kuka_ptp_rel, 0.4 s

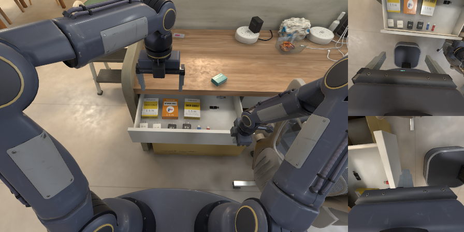R joints 10 40 -4 115 -47 21 -60, 416 -269 101, 8 0 -100, -100 0 -8, 0. L joints -30 26 1 84 -18 81 36, 442 54 415, 0 0 -100, 0 -100 0, 110. Torso joints 442. Camera 44 1 829, 57 2 -82, 3 -100 0

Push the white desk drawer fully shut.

R: PTP_REL {A1 0.26, A2 6.15, A3 -1.26, A4 -4.04, A5 -0.96, A6 -2.08, A7 0.87}
R: GRIP(0.1)
L: PTP_REL {A1 -0.01, A2 -0.04, A3 0.00, A4 0.06, A5 -0.01, A6 -0.02, A7 0.02}
